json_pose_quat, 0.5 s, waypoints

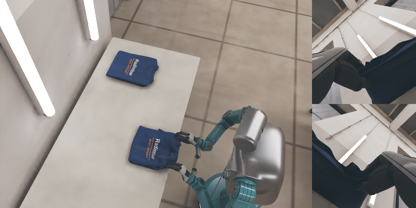R 514 -81 67, 99 10 -11, 11 1 99, 3, tips 15 32 125, 21 51 126, 1 51 125. L 515 116 67, 99 -10 -11, -11 1 -99, 3, tips 15 -33 125, 21 -52 126, 3 -49 127. Base. Camera 472 818 1726, 12 -55 -83, -96 -27 4
{"right": {"position": [0.514, -0.081, 0.067], "rotation": [0.445, 0.501, 0.554, 0.494], "gripper": 0.003, "thumb": [0.015, 0.032, 0.125], "index": [0.021, 0.051, 0.126], "middle": [0.001, 0.051, 0.125]}, "left": {"position": [0.515, 0.116, 0.067], "rotation": [0.445, -0.500, 0.554, -0.495], "gripper": 0.003, "thumb": [0.015, -0.033, 0.125], "index": [0.021, -0.052, 0.126], "middle": [0.003, -0.049, 0.127]}, "base": [0.000, 0.000, 0.000]}

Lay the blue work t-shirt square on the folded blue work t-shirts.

{"right": {"position": [0.599, -0.084, 0.247], "rotation": [0.364, 0.562, 0.623, 0.405], "gripper": 0.000, "thumb": [0.021, 0.076, 0.104], "index": [0.018, 0.023, 0.111], "middle": [0.005, 0.038, 0.118]}, "left": {"position": [0.599, 0.119, 0.248], "rotation": [0.363, -0.559, 0.625, -0.406], "gripper": 0.000, "thumb": [0.020, -0.075, 0.104], "index": [0.019, -0.026, 0.112], "middle": [0.005, -0.034, 0.118]}}
